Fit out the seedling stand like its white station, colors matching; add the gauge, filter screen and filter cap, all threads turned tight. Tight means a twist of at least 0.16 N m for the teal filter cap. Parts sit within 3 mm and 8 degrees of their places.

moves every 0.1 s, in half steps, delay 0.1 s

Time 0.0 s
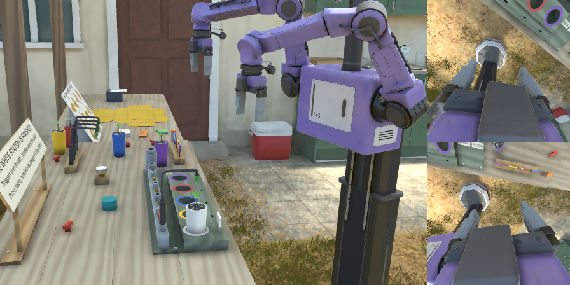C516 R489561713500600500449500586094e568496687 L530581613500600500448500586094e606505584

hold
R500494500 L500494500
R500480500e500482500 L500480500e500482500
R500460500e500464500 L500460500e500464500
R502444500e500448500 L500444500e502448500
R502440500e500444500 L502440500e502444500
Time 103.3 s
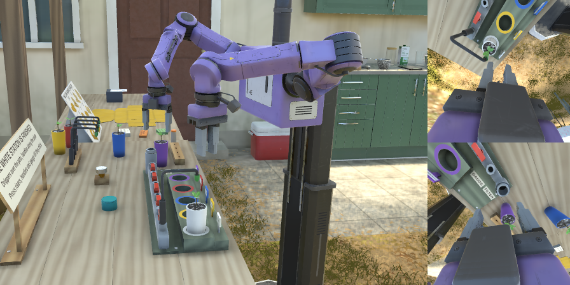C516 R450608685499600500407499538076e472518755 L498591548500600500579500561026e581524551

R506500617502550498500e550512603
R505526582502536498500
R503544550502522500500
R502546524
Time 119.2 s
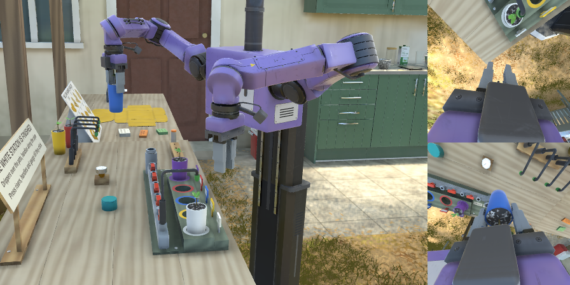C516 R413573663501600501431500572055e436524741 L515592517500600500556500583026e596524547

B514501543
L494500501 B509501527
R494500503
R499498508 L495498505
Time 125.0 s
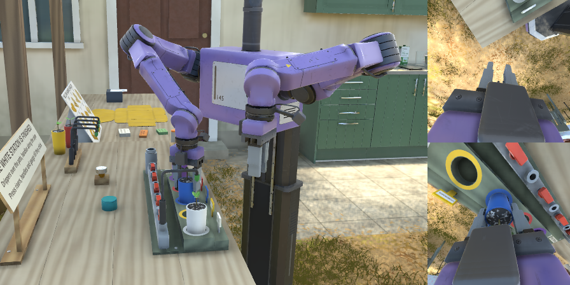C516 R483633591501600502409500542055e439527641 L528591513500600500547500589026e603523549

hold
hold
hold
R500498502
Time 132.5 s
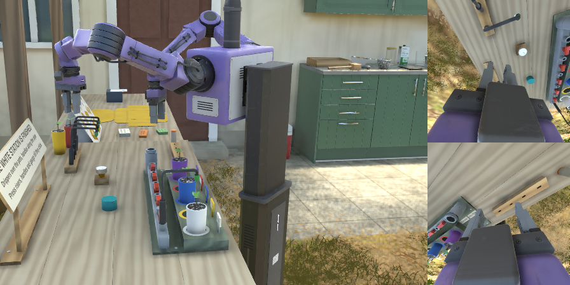C516 R444612716503600499523501597070e493517771 L378592655500600500596500473026e429524589

L507496493 B499500566
B499500571
L496502501 B499500576
B500500580
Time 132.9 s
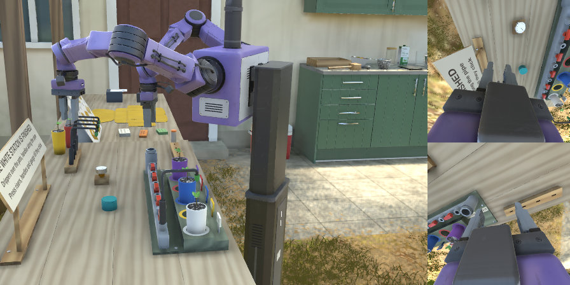C516 R438612697503600500502500600070e474517761 L385592624500600500600500493026e449524570

B499500582
R504498497 B499500584
B499500587
R502498500500498500500 B499500588
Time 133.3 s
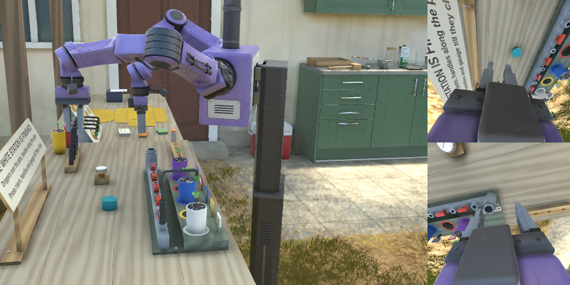C516 R435612675503600500478500598070e454517745 L402591591500600500598500517026e476524554

L500500500 B499500586
R500500500 B499500585
B499500584
B499500582
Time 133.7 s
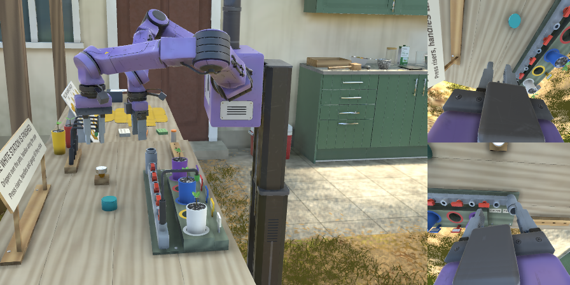C516 R438612652503600501454500589070e439517725 L426592562500600500591500541026e507524545

B499500578
B499500573
L498500502 B499500568
B500500563
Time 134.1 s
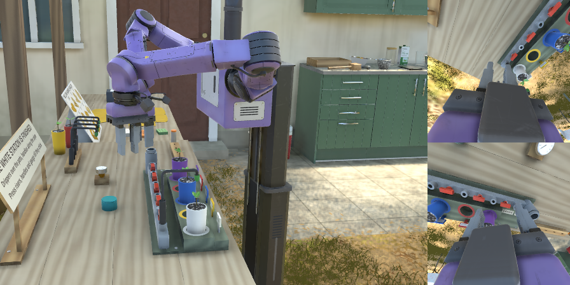C516 R445612632502600502436500577070e430517704 L453592543500600500580500560026e536524543

B500500557
R498500502 B499500550
L498500502 B499501543
B499501536
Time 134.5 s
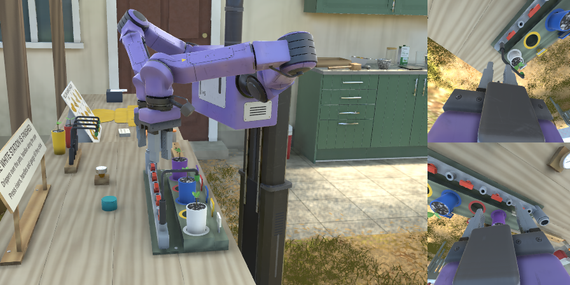C516 R453612619502600502424500565070e426517689 L475592532500600500569500572026e555524546

R498498502500502500500 B500501528
B500501520
L496500501 B500501511
R498500502 L496500501
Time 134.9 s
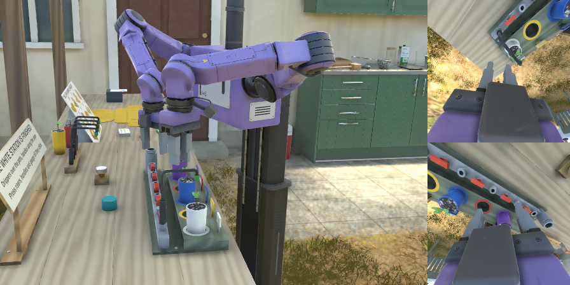C516 R455612616502600502421500562070e426516683 L482592530500600500566500575026e563524548

hold
L498498502
hold
hold
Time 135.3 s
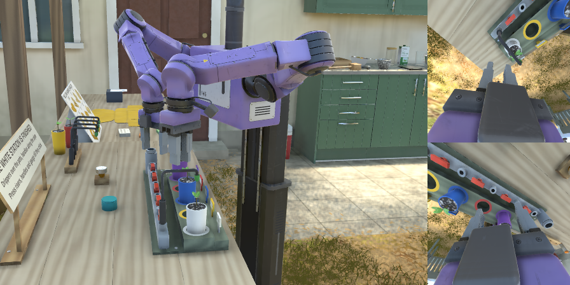C516 R455611616502600502422500562070e426516683 L482591530500600500566500575026e563523548

hold
R492478510 B500500500
R480458526
R456444557e480472581
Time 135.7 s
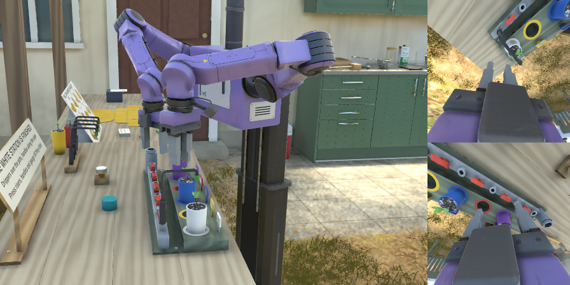C516 R454609617502600502421500562070e425515685 L482592530500600500566500575026e563523548

R433448586e470476613
R413462612e465488639
R403478624e467502651
R398492631e474516657
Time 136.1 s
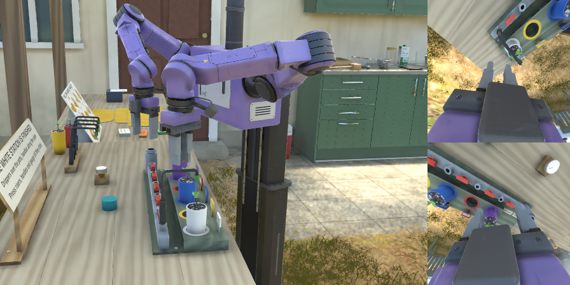C516 R442602633502600501422501562070e420512706 L482591530500600500566500575026e563523548

R398498631500500502500e483528660
R399502633e495538660
R399502633500500502503e505550658
R399502633e518558653
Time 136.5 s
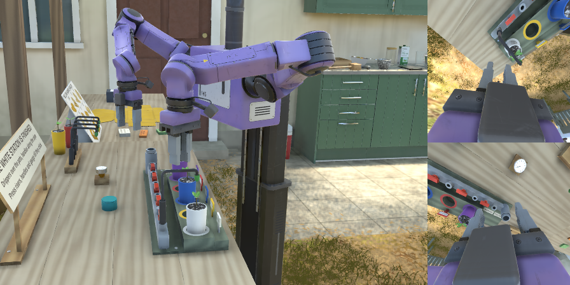C516 R423601657501600500422501562073e418518732 L482591530500600500566500575026e563523548

R397502633e527572645
R397502633e537582635
R397502633e543592624
R397502633e546600605
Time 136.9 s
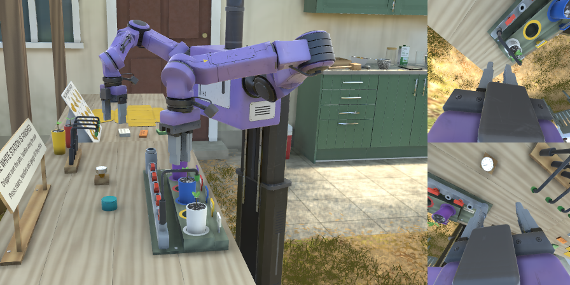C516 R408601675501600500422501562073e424531756 L482592530500600500566500575026e563524548

R397504633
R397504633502500502500
R397504633502500502503
R397502633
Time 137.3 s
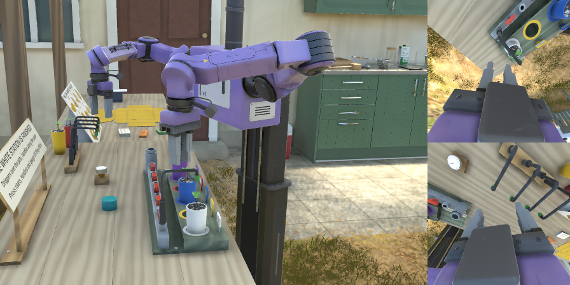C516 R391601696501600500421501562074e432548770 L482591530500600500566500575026e563524548

R397504635
R397502635
R397502635
R395502636
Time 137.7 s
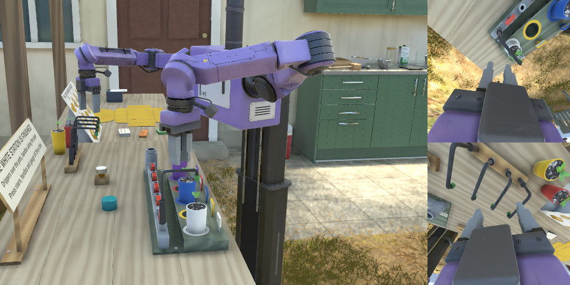C516 R374602717501600500421501562076e436557773 L482591530500600500566500575026e563524548

R395502636
R395506636500500502500
R399514633
R407530621
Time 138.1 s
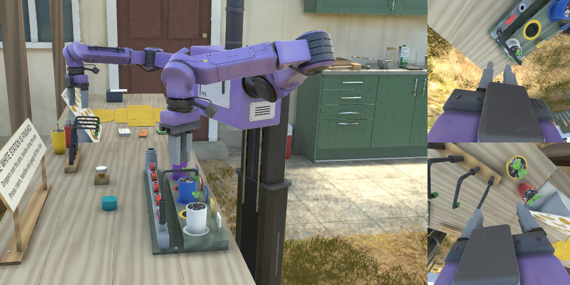C516 R358603739502600499421502562076e434553772 L482591530500600500566500575026e563524548

R418546607
R439558576
R462562548
R482550524
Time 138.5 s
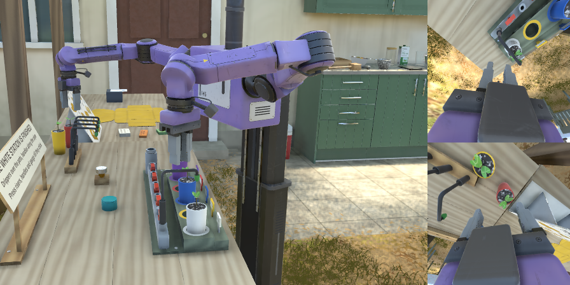C516 R347611753502600499421502562076e428545766 L482591530500600500566500575026e563523548

R492534510
R497520505
hold
hold
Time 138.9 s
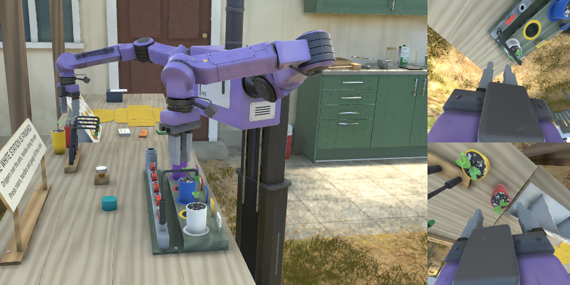C516 R346616754501600500421501562076e427545765 L482591530500600500566500575026e563523548

R500502500
hold
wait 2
R498518502
R497538505
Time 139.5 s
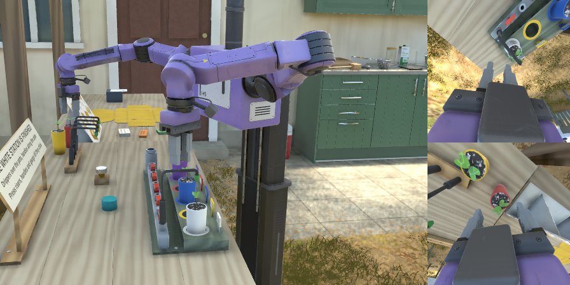C516 R346617754500600500421500562076e427545765 L482591530500600500566500575026e563523548

R497568505
R496584503
R498586502
R498572500
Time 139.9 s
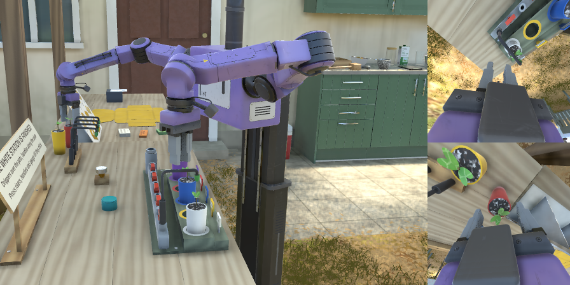C516 R345630754501600500421501562076e424546761 L482591530500600500566500575026e563523548

R500548500
hold
hold
R500502500
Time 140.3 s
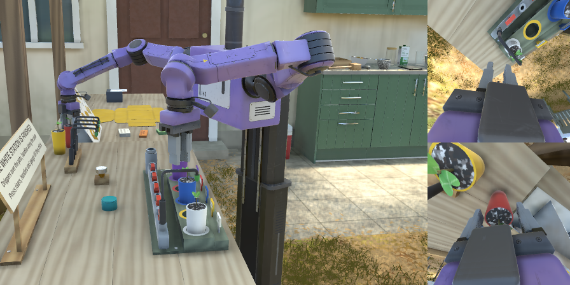C516 R345635754500600500421500562076e422547760 L482591530500600500566500575026e563523548

hold
R500500500500500500476
hold
hold
hold
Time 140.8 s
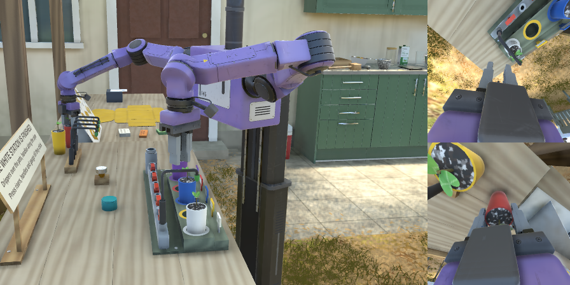C516 R345635754500600500421500562055e422547760 L482591530500600500566500575026e563523548

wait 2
R502472500
R502442500e519496523
R500400498
R500368500
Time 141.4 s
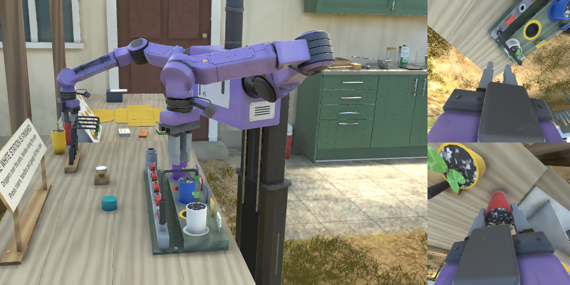C516 R345628754500600500421500562055e425547762 L481591530500600500566500575026e563523548

R500352500
R502350498
R504368491500498500500
R508386476500496500500
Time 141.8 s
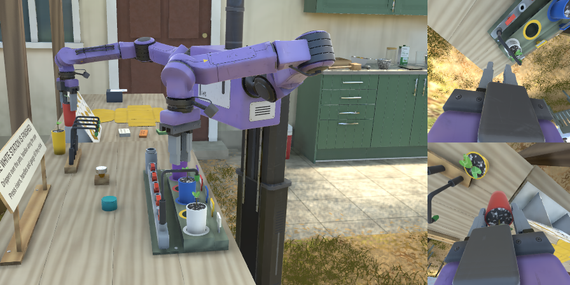C516 R345604754500600500421500562055e428544766 L482591530500600500566500575026e563523548

R518404444500488500500
R529416407500480500500
R544434376500472500500e500490500
R553450356502468500500e499488496
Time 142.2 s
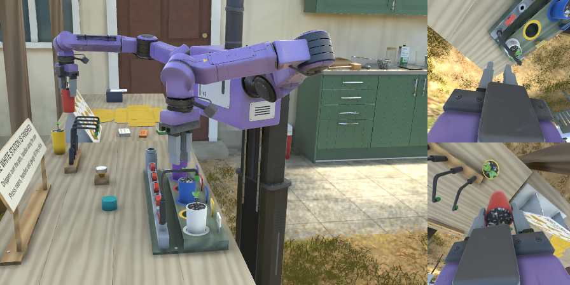C516 R349590742500600500416500554055e429541767 L482591530500600500566500575026e563523548

R561466348500464500500e496478491
R567476345500464498500e493468483
R573482346500462498500e490464478
R579488347500462498500
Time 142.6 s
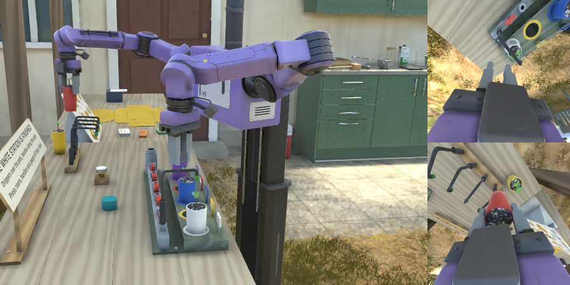C516 R359585717500600500407499536055e428537764 L482591530500600500566500575026e563524548

R584492350500460498500
R588494351498460498500
R593498355498460498500
R598502358498460498500e480456449
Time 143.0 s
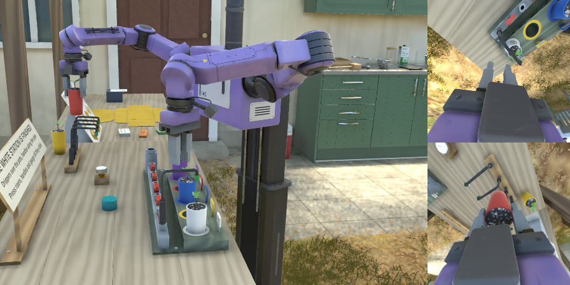C516 R375584691500600500401500512055e426529758 L482591530500600500566500575026e563523548

R605506363498460498500e480458445
R609508366500460498500e478460437
R614512371500460498500e479458429
R619514374500460498500e479460422
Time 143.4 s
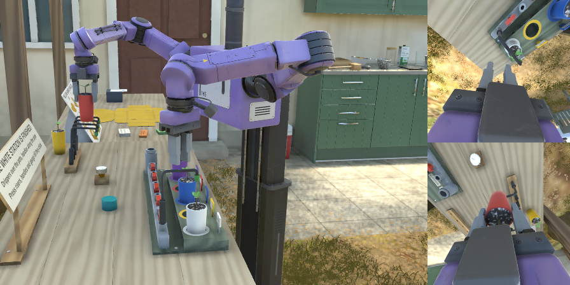C516 R389585672500600501400500493055e422522748 L482591530500600500566500575026e563523548

R622518380498460498500e480462416
R627522385498460498500e483466410
R630526390498460498500e486470403
R635528394500462498500e489474396
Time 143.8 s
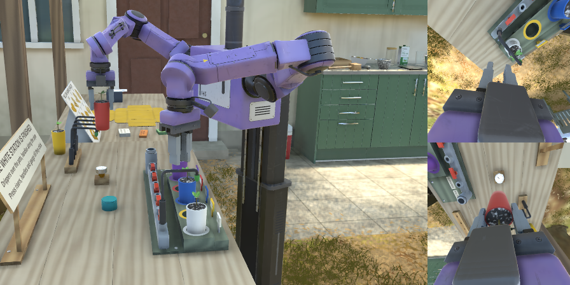C516 R412589651499600501405500468055e420516734 L482592530500600500566500575026e563523548

R638530399500462498500e492478390
R641534403500462498500e497482385
R644538408498462498500e504486379
R647540414498462498500e511492376
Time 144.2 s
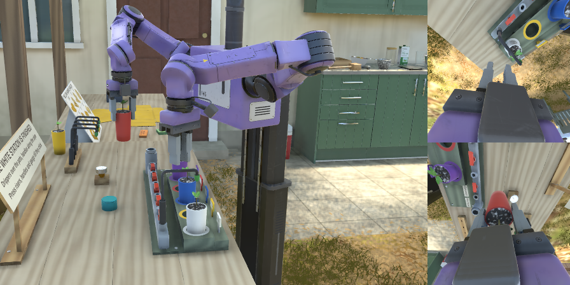C516 R431594637499600501413500451055e419513715 L482591530500600500566500575026e563523548

R648540420498462498500e519498372
R651544425500462498500e526506369
R650550429500464498500e532514368
R649560436500466498500
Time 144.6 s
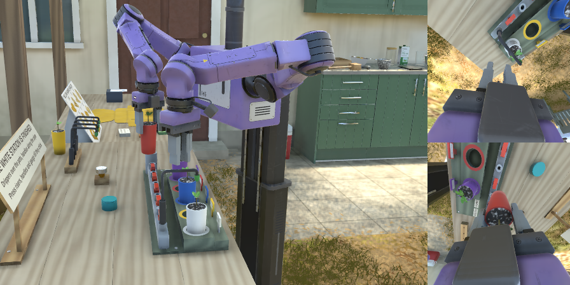C516 R458602623499600501426500432055e423512694 L482591530500600500566500575026e563523548

R638574444498470498500
R622586455497472496500
R588588469497480496500e532548411
R556580482e520548435
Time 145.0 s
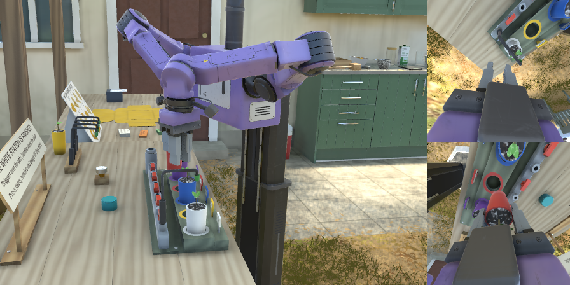C516 R475613616499600500436500423055e430518675 L482592530500600500566500575026e563523548

R527560491500494498500
R512540498
R504522501
hold
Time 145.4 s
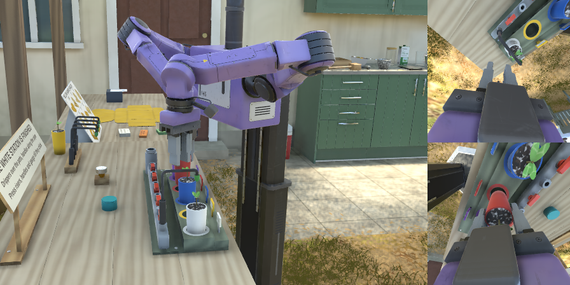C516 R478621615500600500438500421055e432523670 L482592530500600500566500575026e563523548

hold
hold
R500500500
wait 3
R502500502
R502504502
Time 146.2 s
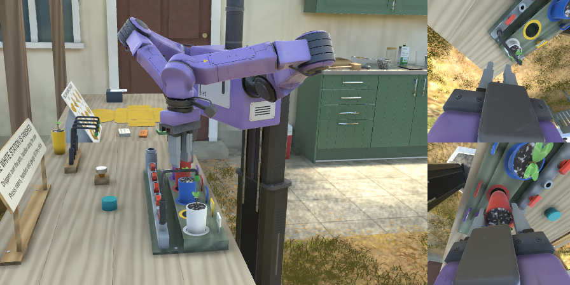C516 R478622615500600500438500421055e432523670 L482591530500600500566500575026e563523548

R502508502
R502512500
R500514500
R500514500
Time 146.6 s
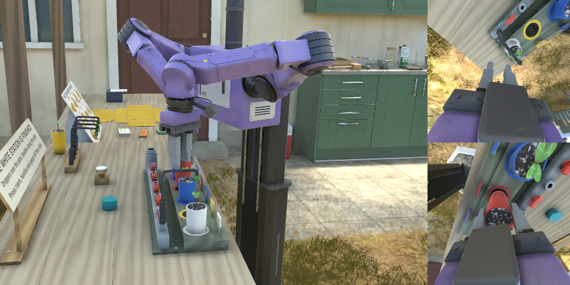C516 R478624615500600500438500421055e432524669 L482591530500600500566500575026e563523548

R500514500
R500514500
R500514502
R500514502
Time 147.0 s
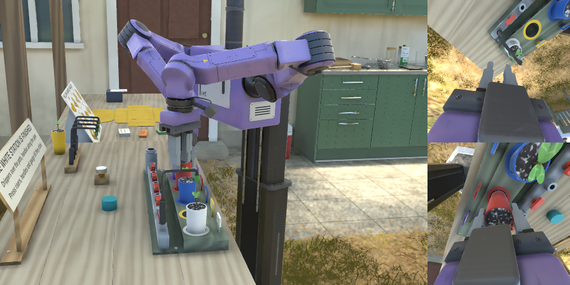C516 R478627615500600500438500421055e432525668 L482591530500600500566500575026e563523548

R500514502
R500514500
R500514500
R500514500
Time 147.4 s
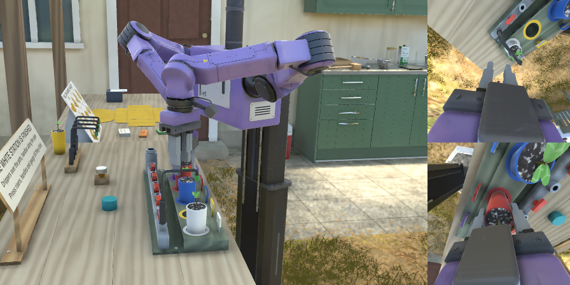C516 R478629615500600500438500421055e433526667 L482591530500600500566500575026e563523548

R500514500
R500514500
R500512500e497512496
R500512500
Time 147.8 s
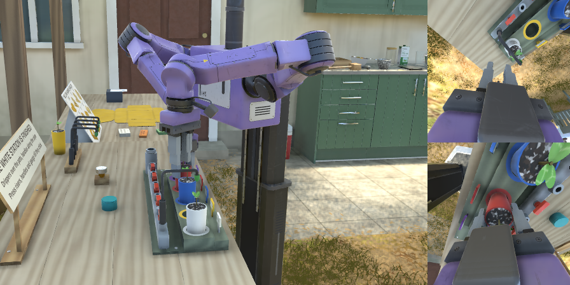C516 R478632615500600500438500421055e433527666 L482591530500600500566500575026e563523548

R500514502
R500514502
R500514502
R500498500
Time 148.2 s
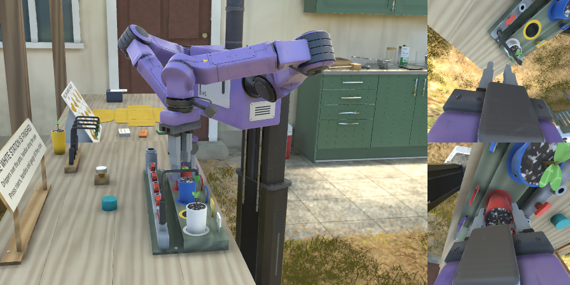C516 R478633615500600500438500421055e433529665 L482591530500600500566500575026e563523548

hold
hold
hold
hold
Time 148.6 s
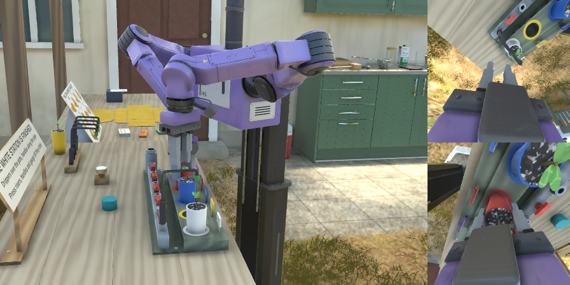C516 R478633615500600500438500421055e433529665 L482592530500600500566500575026e563523548

hold
R500500500500500500515
hold
hold
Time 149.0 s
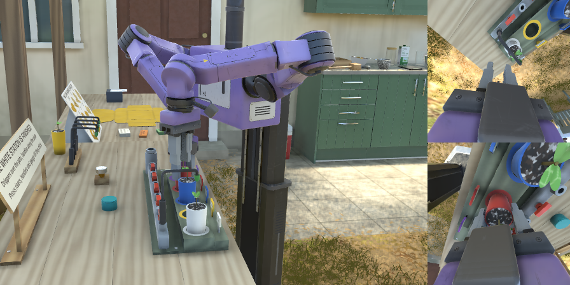C516 R478633615500600500438500421070e433529665 L482591530500600500566500575026e563523548

hold
R500494502
R500470502
R500442502
R500412500e494454534
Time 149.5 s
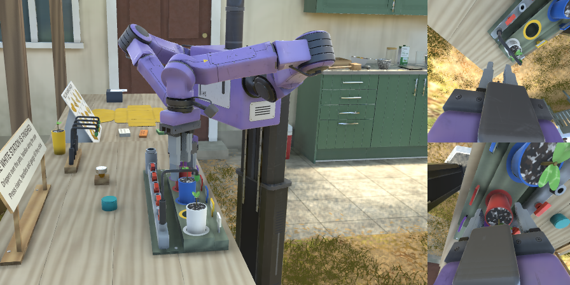C516 R478631615500600500438500421070e433526667 L482592530500600500566500575026e563523548

R496396503e492448542
R490396510500502500500e487450549
R474406523500504500500
R442424549500506500500
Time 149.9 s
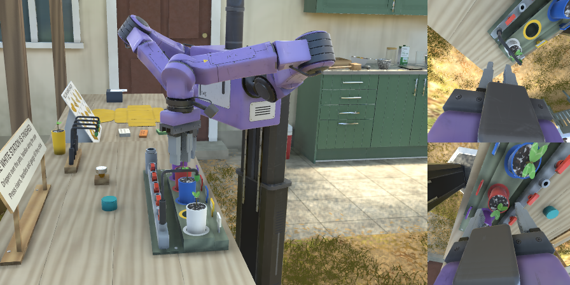C516 R477613616500600500438500422070e431518674 L482591530500600500566500575026e563523548

R412440573500510500500e450466615
R389460594502512500500e442480637
R377476604502514500500e442496649
R372490609502514500500e450508656
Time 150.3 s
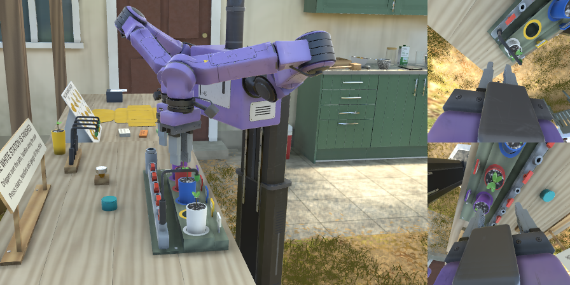C516 R461605629500600499433500426070e422513695 L482592530500600500566500575026e563523548

R370496612502514500500e461518662
R370498612502514502500e474526664
R370500612502514502503e486538663
R370500612502514502500
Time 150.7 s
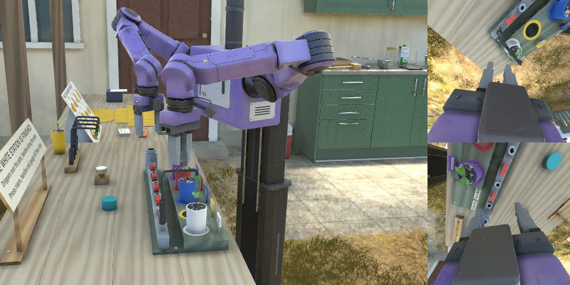C516 R442604645500600499428500431070e417517722 L482591530500600500566500575026e563523548

R370500612502514500500
R370500612502514500500
R370500612502516500500e528570631
R370500612502516502500e534572618
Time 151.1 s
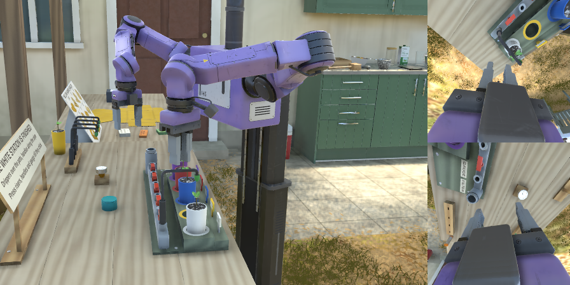C516 R418603665501600499422500437073e419526746 L482591530500600500566500575026e563523548

R369500614502516502500
R369500614502514502500
R369500614502514502503
R368500612502514502500
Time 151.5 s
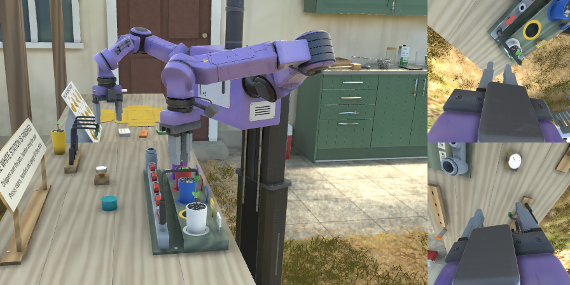C516 R400603680501600499418500443074e425538761 L482591530500600500566500575026e563523548

R368500612502514502500
R369500614502514502500
R369500614502516502500
R369500614502516502500
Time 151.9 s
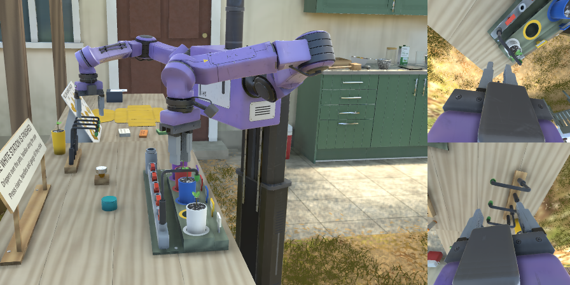C516 R379602698500600499414500450076e428543766 L482591530500600500566500575026e563523548

R369500614502516502500
R367504614502514502500e476484472
R370512612502514502500e466484460
R381528602502512502500
